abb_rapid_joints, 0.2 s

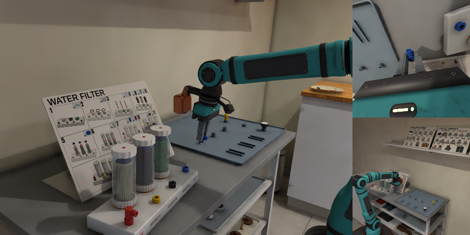R joints -4 -18 121 -1 70 2, 494 25 105, 14 -1 -99, -4 100 -1, 16. Camera 10 891 461, 54 -79 -28, -82 -57 4
MoveAbsJ [-3.9,-18.4,120.5,-1.0,69.7,1.9], vmax, fine, tool0;
g_MoveTo 16.5;

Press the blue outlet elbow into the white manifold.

MoveAbsJ [-14.7,-17.6,119.8,-2.0,70.0,12.0], vmax, fine, tool0;
g_MoveTo 8.6;
